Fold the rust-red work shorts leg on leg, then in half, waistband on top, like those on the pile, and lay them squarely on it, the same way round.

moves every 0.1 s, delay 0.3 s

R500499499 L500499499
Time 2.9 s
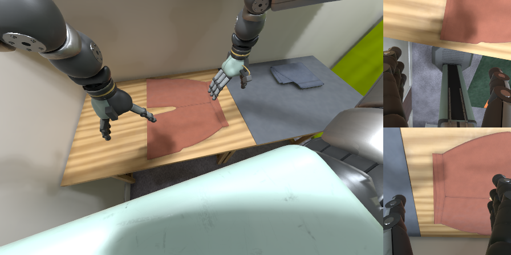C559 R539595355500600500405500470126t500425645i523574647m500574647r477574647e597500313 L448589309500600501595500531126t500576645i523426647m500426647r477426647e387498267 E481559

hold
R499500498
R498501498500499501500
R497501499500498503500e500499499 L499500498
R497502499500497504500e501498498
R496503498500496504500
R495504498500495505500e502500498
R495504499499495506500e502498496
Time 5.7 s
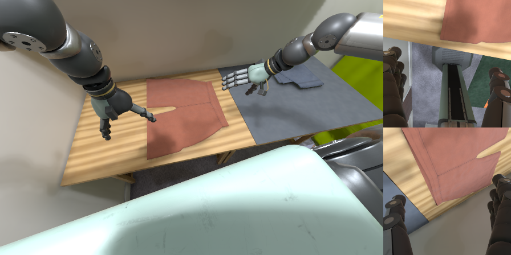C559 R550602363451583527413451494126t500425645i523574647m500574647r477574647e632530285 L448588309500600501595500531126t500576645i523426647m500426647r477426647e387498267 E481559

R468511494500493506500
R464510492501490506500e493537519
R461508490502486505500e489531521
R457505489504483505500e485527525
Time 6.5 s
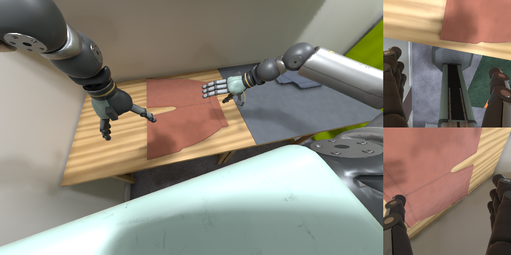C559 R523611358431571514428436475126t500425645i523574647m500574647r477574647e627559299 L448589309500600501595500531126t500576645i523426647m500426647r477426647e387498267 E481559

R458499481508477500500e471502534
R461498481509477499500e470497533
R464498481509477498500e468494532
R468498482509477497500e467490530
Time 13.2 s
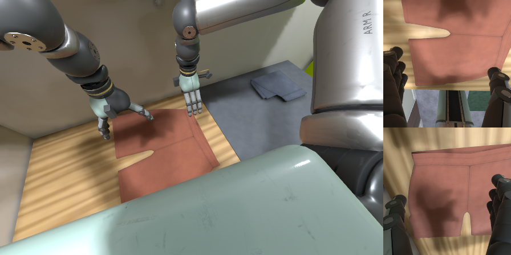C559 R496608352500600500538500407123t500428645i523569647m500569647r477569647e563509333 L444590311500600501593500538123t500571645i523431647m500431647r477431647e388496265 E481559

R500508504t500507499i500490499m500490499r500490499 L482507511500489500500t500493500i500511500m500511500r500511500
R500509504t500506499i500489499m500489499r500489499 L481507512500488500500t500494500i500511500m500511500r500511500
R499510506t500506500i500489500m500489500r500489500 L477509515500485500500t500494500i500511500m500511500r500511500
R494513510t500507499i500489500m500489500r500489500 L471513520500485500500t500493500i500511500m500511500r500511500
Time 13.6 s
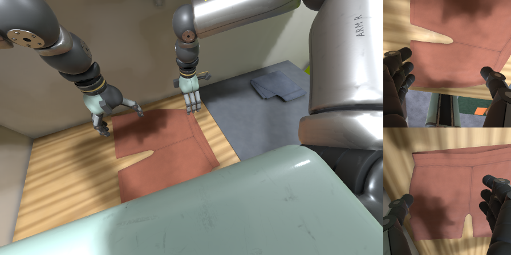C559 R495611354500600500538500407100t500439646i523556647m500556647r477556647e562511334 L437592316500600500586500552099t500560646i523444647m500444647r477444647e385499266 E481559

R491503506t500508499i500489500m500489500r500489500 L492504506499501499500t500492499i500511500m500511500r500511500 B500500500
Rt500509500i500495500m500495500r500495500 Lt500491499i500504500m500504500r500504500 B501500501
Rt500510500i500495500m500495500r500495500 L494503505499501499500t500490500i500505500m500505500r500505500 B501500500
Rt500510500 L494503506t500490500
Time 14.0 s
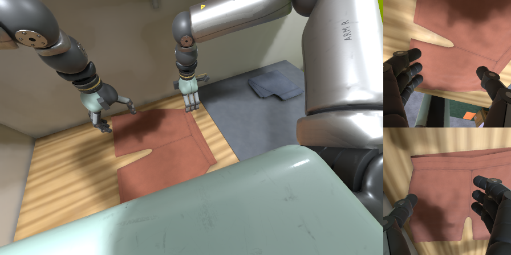C558 R493614357499600501538501407082t500445645i523545646m500545646r477545646e556514339 L431593321499600501580500560081t500555646i523455647m500455647r477455647e380501271 E481559

Rt500499500i500499500m500499500r500499500 Lt500501500i500501500m500501500r500501500
Rt500501500i500497500m500497500r500497500 L497502503500500500500t500499500i500502500m500502500r500502500
Rt500501500i500497500m500497500r500497500 L497502504t500499500i500503500m500503500r500503500
Rt500503500
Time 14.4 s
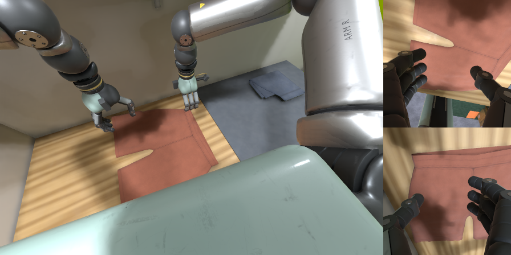C559 R494613356500600501538501407066t500455645i523539646m500539646r477539646e558513338 L433593319499600501582500557066t500545645i523461647m500461647r477461647e382501270 E481559

L499502501500500500500t500498500
Rt500503500 L500503499t500497500
L501504496
R501499499t500502500 L503503493
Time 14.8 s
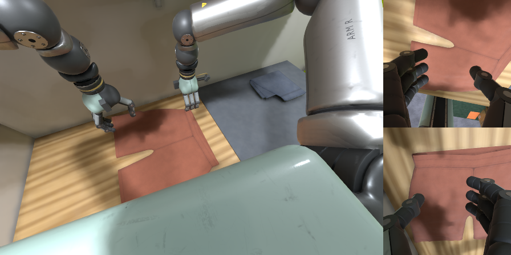C559 R495613356500600500538500407063t500456645i523537646m500537646r477537646e560513336 L435593318499600502582500557063t500544645i523463647m500463647r477463647e384500268 E481559

Rt500502500 L503501493t500498499
hold
Lt500498500
Rt500501500
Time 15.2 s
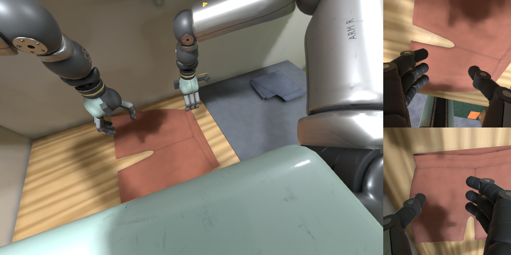C559 R495614354500600500538500407061t500458645i523536646m500536646r477536646e562513334 L436595315499600501583500556060t500542645i523464647m500464647r477464647e384500265 E481559

Rt500502500i500501500m500501500r500501500 Li500499500m500499500r500499500
Lt500499500 E506486
E517459
E532425
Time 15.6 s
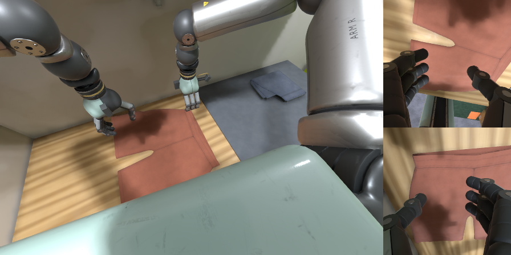C559 R495613354500600500538500407060t500459645i523536646m500536646r477536646e562513335 L436594315499600502583500556059t500540645i523464647m500464647r477464647e384500265 E481559

E544395
E551379
E551380
E543399
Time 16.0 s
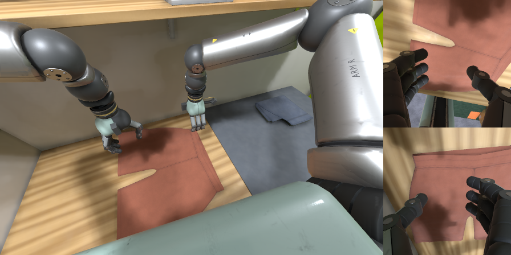C548 R505617351500600500530500405059t500460645i523537646m500537646r477537646e570516326 L443598316499600501587500549059t500540645i523463647m500463647r477463647e387504271 E486548

E529432
hold
hold
hold
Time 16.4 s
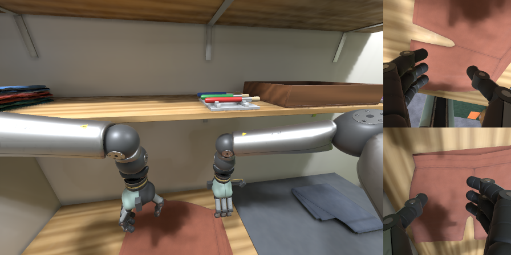C518 R531629342500600500509500400059t500460645i523537646m500537646r477537646e589528303 L463610322499600502596500530059t500540645i523463647m500463647r477463647e398515290 E499518

hold
hold
hold
hold
R500502499 L500502499
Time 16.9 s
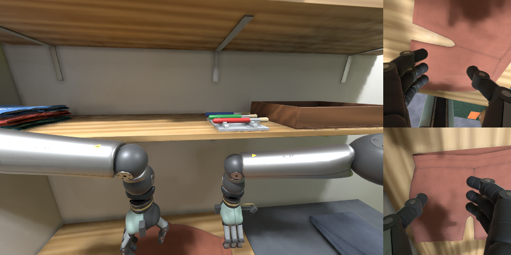C515 R534630341500600500507500400059t500460645i523537646m500537646r477537646e590529301 L465611322500600502596500528059t500540645i523463647m500463647r477463647e400517292 E500515

R500509499e498510501 L500509499e501510501
R500517499e498519501 L500517498e501519501
R500523499e499524502 L500523499e501524502
R500525499e499525503 L500525499e501524503
R500522499e499523502 L500522499e501522502
R500519499e499521501 L500519498e501521501
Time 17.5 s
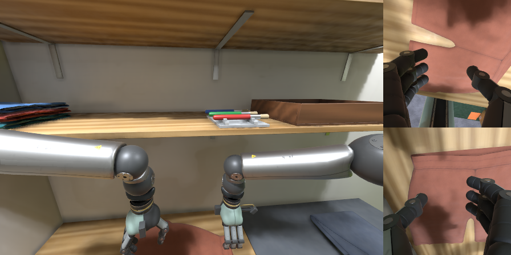C515 R534631341500600500507500400059t500460645i523537646m500537646r477537646e590531302 L465611322499600502596500528059t500540645i523463647m500463647r477463647e400518293 E500515

R500518499e498520501 L500518499e501520500
R500519498e498521501 L500519499e501521501
R500518499e499520501 L500518499e501520501
R500514499e499518500 L500513499e501518499
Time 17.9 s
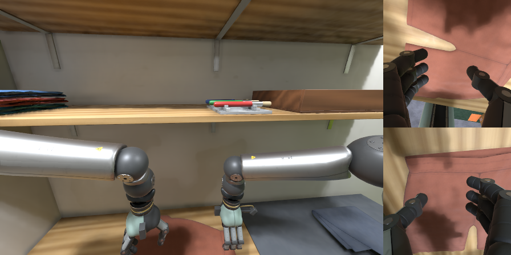C515 R534632341500600500507500400059t500460645i523537646m500537646r477537646e590531302 L465613322499600502596500528059t500540645i523463647m500463647r477463647e400519293 E500515

Re499510499 L500505499e501510498
hold
hold
hold
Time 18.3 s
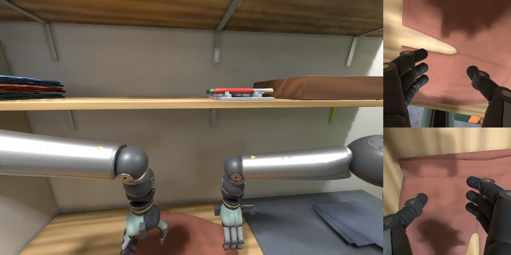C515 R533630341500600500507500400059t500460645i523537646m500537646r477537646e590529301 L465611322499600501596500528059t500540645i523463647m500463647r477463647e399517292 E500515

hold
E500502
E498518
E496548
